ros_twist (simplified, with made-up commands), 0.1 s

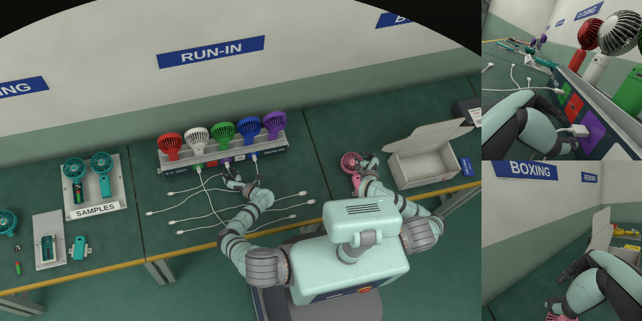R 392 -248 255, 75 25 -62, 31 -95 -1, 14, tips 13 21 105, 13 58 105, 6 37 62. L 529 232 49, 96 5 -29, 5 -100 0, 13, tips 12 -21 105, 13 -58 105, 5 -36 62. Base. Camera -228 397 1894, 39 -11 -91, -23 -97 2

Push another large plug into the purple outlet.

right_twist: {linear: {x: 0.000, y: 0.000, z: 0.000}, angular: {x: 0.00, y: 0.00, z: 0.00}}
right_gripper: {position: 0.014}
right_thumb: {thumb_x: 0.000, thumb_y: 0.000, thumb_z: 0.000}
right_index: {index_x: 0.000, index_y: 0.000, index_z: 0.000}
right_middle: {middle_x: 0.000, middle_y: 0.000, middle_z: 0.000}
left_twist: {linear: {x: 0.001, y: 0.005, z: 0.001}, angular: {x: 0.00, y: 0.00, z: 0.00}}
left_gripper: {position: 0.012}
left_thumb: {thumb_x: 0.012, thumb_y: -0.022, thumb_z: 0.005}
left_index: {index_x: 0.000, index_y: 0.000, index_z: 0.000}
left_middle: {middle_x: 0.000, middle_y: 0.000, middle_z: 0.000}
cmd_vel: {linear: {x: 0.000, y: 0.000}, angular: {z: 0.00}}
